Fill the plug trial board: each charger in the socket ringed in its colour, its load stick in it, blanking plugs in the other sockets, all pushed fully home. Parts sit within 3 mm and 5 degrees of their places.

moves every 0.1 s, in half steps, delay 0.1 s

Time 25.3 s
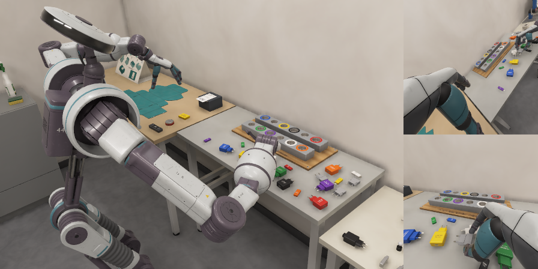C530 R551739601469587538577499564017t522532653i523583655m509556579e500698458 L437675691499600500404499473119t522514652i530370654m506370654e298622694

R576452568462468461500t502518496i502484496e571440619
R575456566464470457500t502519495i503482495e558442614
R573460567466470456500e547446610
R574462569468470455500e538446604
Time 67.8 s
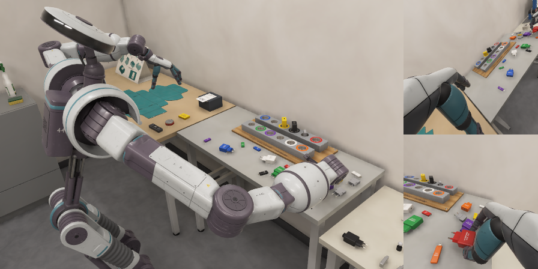C530 R602740539478594527577500564024t521526653i522586655m509556578e504675439 L437675691499600500404499473119t522514652i530370654m506370654e298622694

R516460619467474467500t502521495i503479494
R515462617468474464500t502524494i503477493e546484589
R515466617470474463500e542484591
R515468617471474461500e536486591
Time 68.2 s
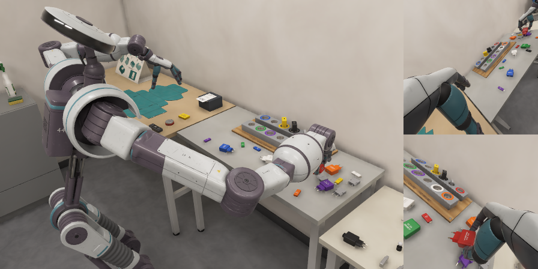C530 R606732562497600501563501577024t522527653i523585654m509556578e514673457 L437675691499600500404499473119t522514652i530370654m506370654e298622694

R515472617472474460500
R515470617476474458500
R515476617478474457500
R514480615480474457500
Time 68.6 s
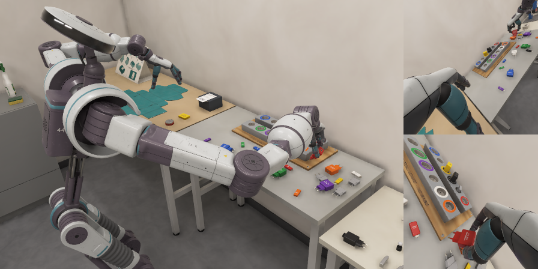C530 R611725585526595485549501587023t521527653i523585654m509556578e521670475 L437675691499600500404499473119t522514652i530370654m506370654e298622694

R514480615480472457500
R513486613481472456500e508498583
R513490613485474454500e502500581
R513498604489474457500
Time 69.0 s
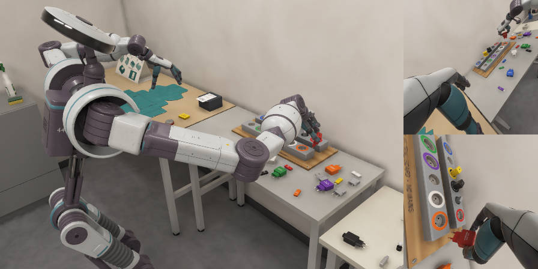C530 R615719610559578480530502595023t521527653i523585654m509556578e523670498 L437675691499600500404499473119t522514652i530370654m506370654e298622694

R513504593490476460500
R510518573494480468500
R508528554497486475500
R505528531499492485500
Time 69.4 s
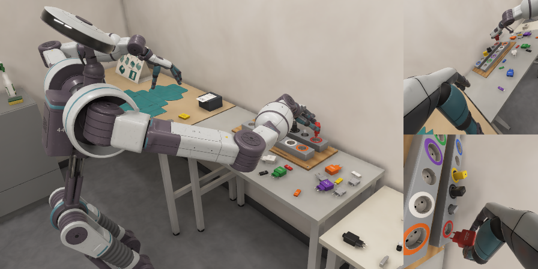C530 R618719627578561485517503599023t521527653i523585654m509556578e522672508 L437675691499600500404499473119t522514652i530370654m506370654e298622694

R503526512498496492500
Rt502520496i503480495
R499508498t501513497i502487497
Rt501509498i501490498
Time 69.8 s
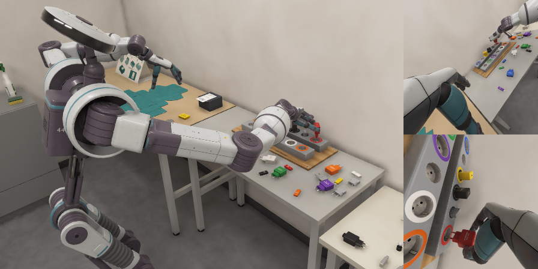C530 R620723631583555487514503599023t521527653i523585654m509556578e520675512 L437675691499600500404499473119t522514652i530370654m506370654e298622694

hold
hold
Ri501491498
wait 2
R501504497501498502500t501513498i502488497
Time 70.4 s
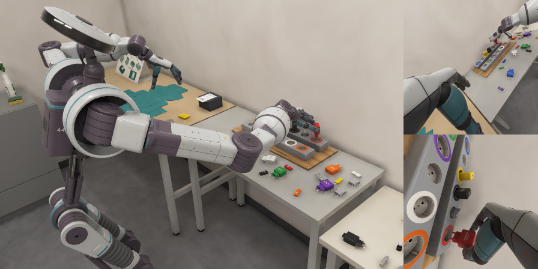C530 R619723631583555487513502599025t522526653i522585654m509556578e520675512 L437675691499600500404499473119t522514652i530370654m506370654e297622694

R503510496502498504500t501516497i502485496
R503520496502500504500t502520496i503482495
R502528499t502523495i503479494
R500530500t503526494i504477493
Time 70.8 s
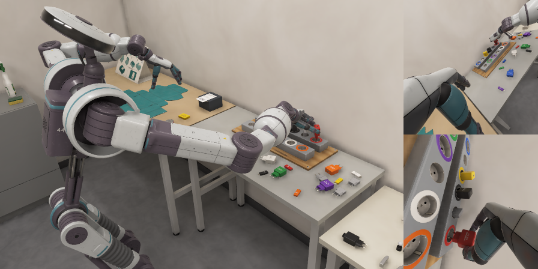C530 R620726631582557488513502599024t522526653i523585654m509556578e520675512 L437675691499600500404499473119t522514652i530370654m506370654e297622694

R500522500t502528493i504474492
R498510501t502527493
Rt502520496i503482496m500500499
Rt502512498i502488498
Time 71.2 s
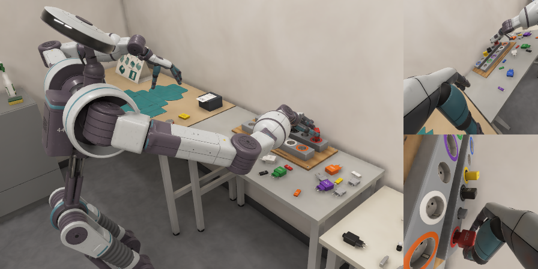C530 R620729631582557488513502599023t521527653i523585654m509556578e519678512 L437675691499600500404499473119t522514652i530370654m506370654e297622694

hold
hold
R500510500m500500501
R500518500
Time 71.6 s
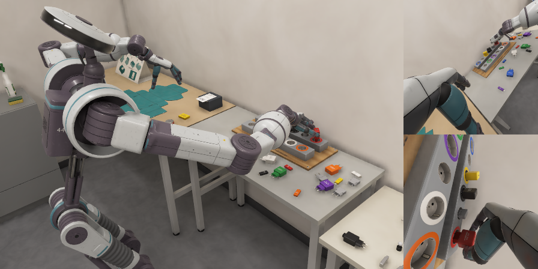C530 R619729631582557488513502599024t521527653i523586655m509556577e519678512 L437675691499600500404499473119t522514652i530370654m506370654e297622694

R499524498t502514498i502485497
R501526497t503517497i502482496
R503522496t503520496i503479495
R502526495t505523495i504476493
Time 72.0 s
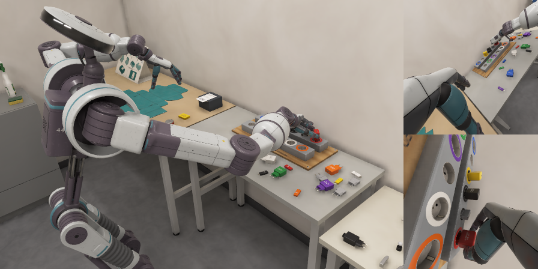C530 R619732631582556489513501599024t520527653i522586655m509556578e518679513 L436675691499600500404499473119t522514652i530370654m506370654e297622694

Rt506526494i505473492
Rt507528492i505471490
R504508498
R503502501
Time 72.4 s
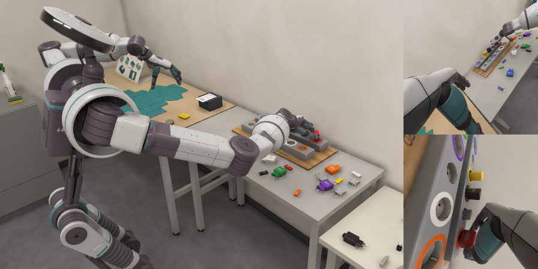C530 R619733631582556489513501599023t520528653i522585654m509556578e518680513 L436675691499600500404499473119t522514652i530370654m506370654e298622694

R503500501i505471491
hold
hold
hold
hold
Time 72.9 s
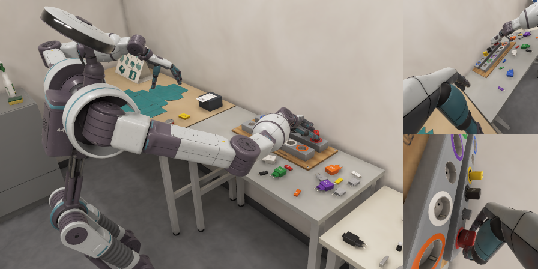C530 R619733631582557488513502599024t521526653i523586655m509556578e518680513 L437675691499600500404499473119t522514652i530370654m506370654e298622694

Rt502515497i502485496
R500500500t499500500i500499500
Rt500499500i500501500
hold
Rt501500500i500501500
R500498500
R500490500t500496500i499505500m500500501
R499476498501500502500t500492500i499510500m500499506e511482490
R493450490502502504500t500492500m500498509
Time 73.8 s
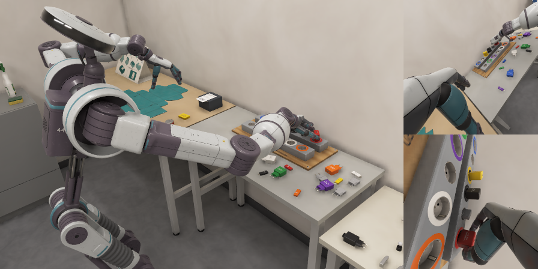C530 R620732631582557489513502599030t522523653i522590655m509556579e519678512 L437675691499600500404499473119t522514652i530370654m506370654e297622694

R483428477501504506500t500496500i499505500m500498509
R470414459501506511500t499500500m500499508
R459418442502510514500t500501500m500500506
R451430428504512518500e512468417
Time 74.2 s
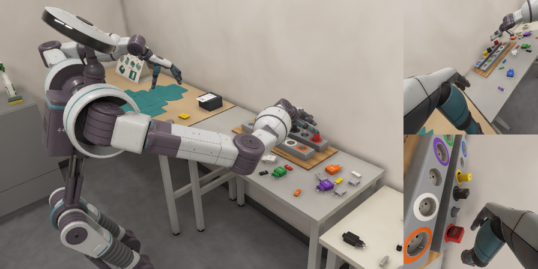C530 R615718625578561487516501599037t521518653i521597655m509554590e522672501 L437675691499600500404499473119t522514652i530370654m506370654e297622694

R446440422503514521500
R443450416504514522500
R440462413504516522500
R438468410506516522500
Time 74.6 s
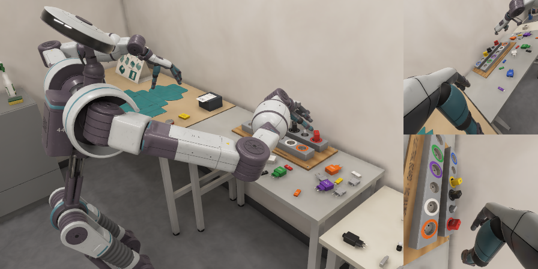C530 R605707611570570483523501597037t522518653i521597655m509554593e523668488 L437675691499600500404499473119t522514652i530370654m506370654e297622694

R438470410507516523500e491480414
R435476409507516523500e488478413
R435476409507518523500
R435478409507518523500
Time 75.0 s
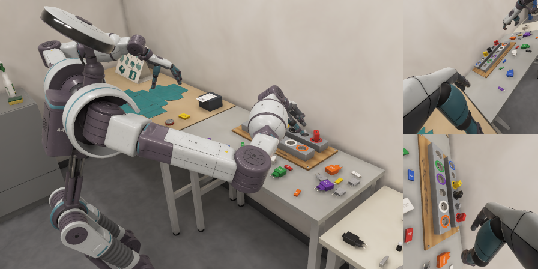C530 R592702593557580480533500594037t522518653i521597655m509554593e521665470 L437675691499600500404499473119t522514652i530370654m506370654e297621694

R438478410508516523500
R443480416508514521500
R449482424507514519500
R458484438506512517500e479476441
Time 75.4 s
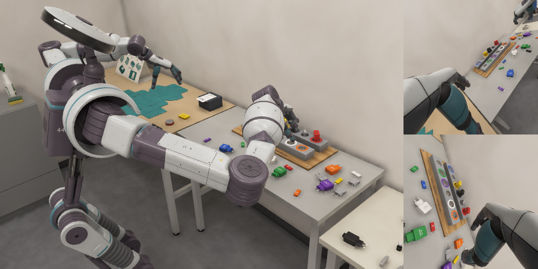C530 R578697574542589480544500590037t522518653i521597655m509554593e515661449 L437675691499600500404499473119t522514652i530370654m506370654e297622694

R466490452504510514500
R478494466502506510500
R486496480503504505500
R495498489
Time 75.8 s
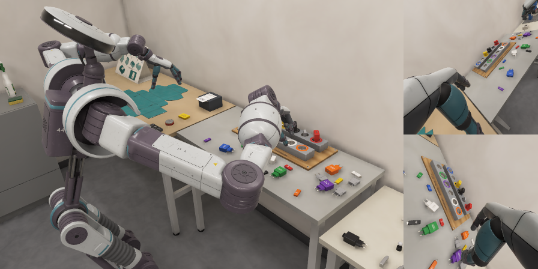C530 R571695565534592481549500587037t522518653i521597655m509554593e512658442 L437675691499600500404499473119t522514652i530370654m506370654e297622694

hold
hold
hold
B502498501
B508493504
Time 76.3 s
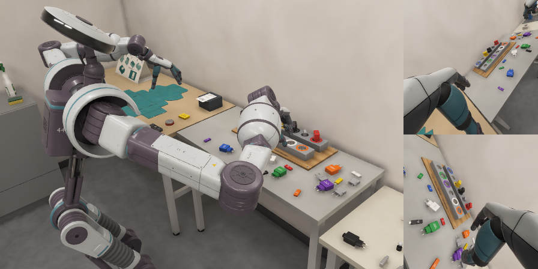C530 R571695564533592481549500587037t522518653i521597655m509554593e511658441 L437675691499600500404499473119t522514652i530370654m506370654e297622694

B516486508
B525479512
R510508498499500503500 B532473515
B538468518
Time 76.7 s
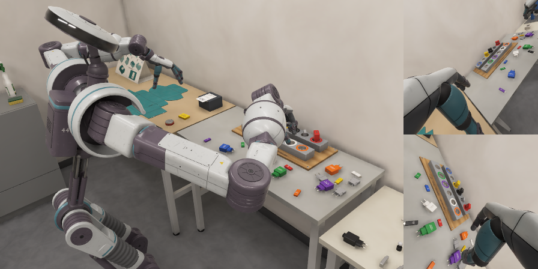C530 R576694566534592481548500588037t522518653i521597655m509554593e520658442 L440675691500600500404500472119t522514652i530370654m506370654e301622691

B541465520
R501500502 B542465520
B540467519
B536470518
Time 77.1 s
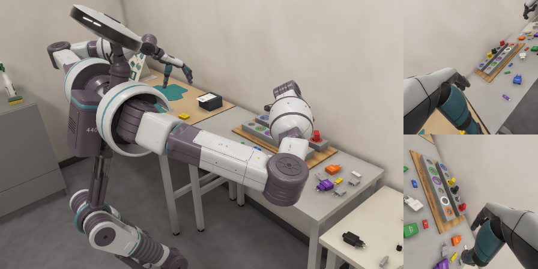C530 R596695574534593483543501590037t522518653i521597655m509554593e546658447 L453675691499600500406499467119t522514652i530370654m506370654e314622684

B531474515
B523480511
B515487507
hold
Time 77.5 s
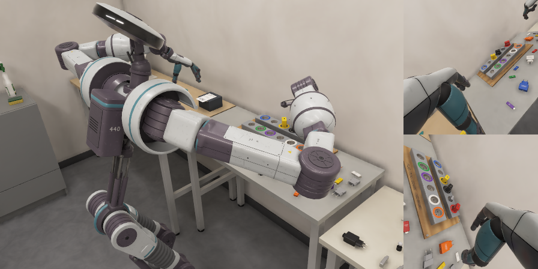C530 R613696581534593484539501592037t522518653i521597655m509554593e569658453 L465675691499600500407499462119t522514652i530370654m506370654e326622678

hold
hold
hold
hold
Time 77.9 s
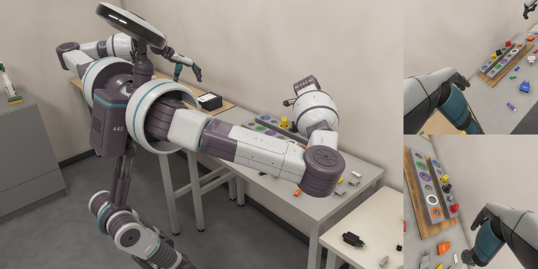C530 R612695582535593485539501592037t522518653i521597655m509554593e569658453 L464675691499600500408499462119t522514652i530370654m506370654e326622678

hold
hold
hold
hold
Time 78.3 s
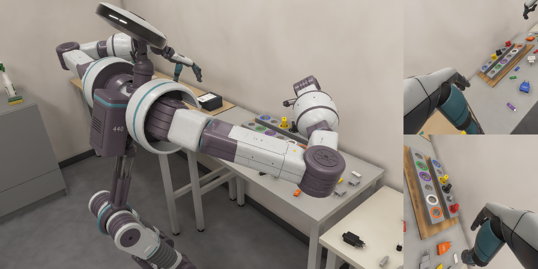C530 R613695581534593485539501592037t522518653i521597655m509554593e569658453 L465675691499600500408499462119t522514652i530370654m506370654e326622678

hold
hold
R502502499502506504500
R504502500503514507500
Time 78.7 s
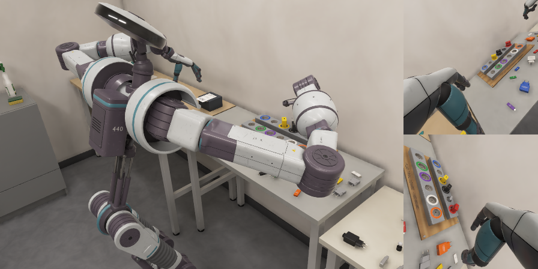C530 R613695582535593485539501592037t522518653i521597655m509554593e569658453 L464675691499600500408499462119t522514652i530370654m506370654e326622678

R507508501508528512500
R509518500509540515500
R510530498514548520500
R510534498516552521500
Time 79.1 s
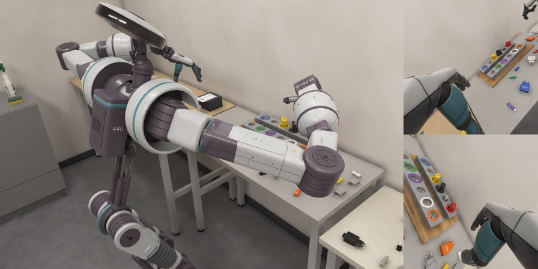C530 R614698581522596484558501582037t522518653i521597655m509554593e569661456 L464675691499600500408499462119t522514652i530370654m506370654e326622678

R512536497520556519500
R510538498521556517500
R510540498525556515500e491526500
R507540497526556512500
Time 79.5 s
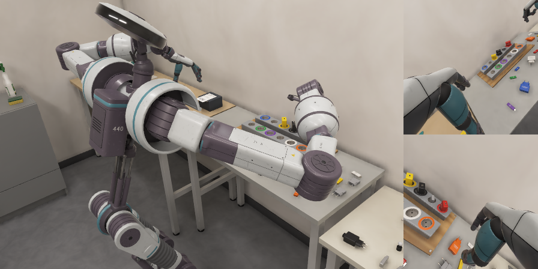C530 R615704581505600492581501558037t522518653i521597655m509554593e568666457 L465675691499600500408499462119t522514652i530370654m506370654e326622678

R508540494527556510500
R506542495528556507500
R508542494526556503500
R506542495527556501500
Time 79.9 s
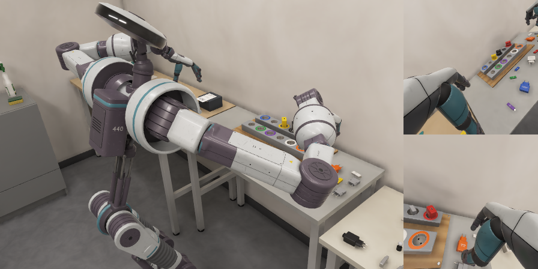C530 R616712581497599510597500522037t522518653i521597655m509554593e565672456 L464675691499600500408499462119t522514652i530370654m506370654e326622678

R505544496528556498500e480542500
R503546496529556495500e480544505
R503544496528556494500
R501546497526556490500
